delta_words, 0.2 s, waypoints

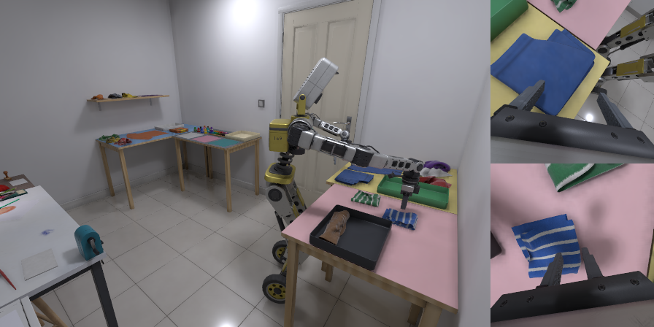R 783 615 1051, -4 100 -4, 63 6 77, 36. L 679 579 1575, -15 84 -53, -96 0 27, 100. Base. Camera 1429, -1 34 94, 100 2 0

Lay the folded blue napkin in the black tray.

R left 1 down 7 near 1 tipaway 0 L right 0
